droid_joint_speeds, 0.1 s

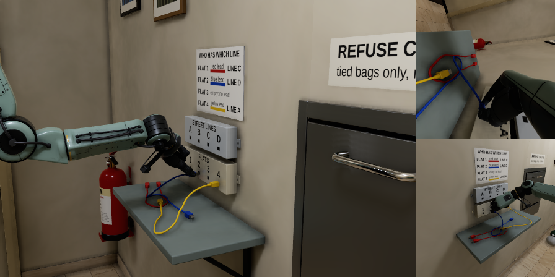R joints -12 10 85 50 -60 -118, 638 258 101, 69 22 -69, -23 97 9, 2, tips 19 41 149, 22 69 150, 8 54 76, -13 52 67. Torso joints 806. Camera 429 -977 434, 21 96 -18, 98 -22 0

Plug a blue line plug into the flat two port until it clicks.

[0.01, -0.11, 0.17, -0.01, -0.04, 0.04, 1.00, 0.000, 0.000, 0.000, 0.000, 0.000, 0.000, 0.000, 0.000, 0.000, 0.000, 0.000, 0.000, 0.000]
